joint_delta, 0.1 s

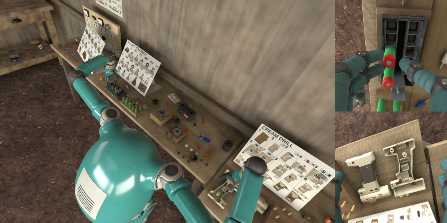R joints 119 138 -60 121 122 -112 -56, 257 -466 223, 0 0 -100, 27 96 0, 126, tips 0 -75 146, 12 74 147, -12 74 147. L joints 113 120 -91 83 -71 90 -13, 375 627 88, -2 -5 -100, 100 -1 -2, 21, tips 0 20 146, 12 -18 147, -12 -18 147. Torso joints 356. Base. Camera -263 -408 1075, 55 41 -73, 68 -72 11

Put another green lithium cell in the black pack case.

R500500500500500500500500t500500500 L507507538532496534539501t500500500i500499500m500500500
